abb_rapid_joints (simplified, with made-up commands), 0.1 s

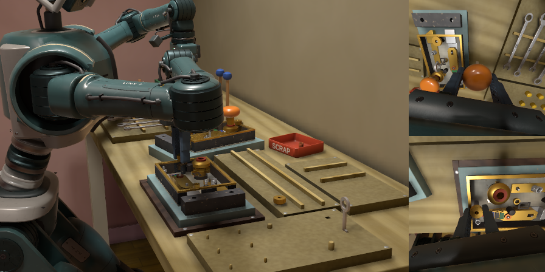R joints 89 38 -84 133 -86 95 72, 296 -109 56, -2 -1 -100, 39 -92 0, 23. L joints 109 62 -86 126 -71 101 -102, 339 231 149, 0 0 -100, -20 98 0, 51. Torso joints 325. Base. Camera 201 -1373 460, 11 96 -27, 99 -13 -3
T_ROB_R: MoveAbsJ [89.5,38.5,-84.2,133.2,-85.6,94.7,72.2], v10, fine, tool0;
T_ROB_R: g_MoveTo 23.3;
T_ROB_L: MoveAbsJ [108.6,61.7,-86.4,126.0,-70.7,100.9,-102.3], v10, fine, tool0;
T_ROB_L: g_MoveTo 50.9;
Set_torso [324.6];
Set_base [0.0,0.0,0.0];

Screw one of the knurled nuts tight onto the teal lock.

T_ROB_R: MoveAbsJ [89.8,37.8,-84.6,133.0,-86.4,94.7,100.1], v30, fine, tool0;
T_ROB_R: g_MoveTo 12.5;
T_ROB_L: MoveAbsJ [108.6,61.8,-86.4,125.9,-70.7,101.0,-102.5], v10, fine, tool0;
T_ROB_L: g_MoveTo 40.9;
Set_base [0.0,-0.1,0.0];
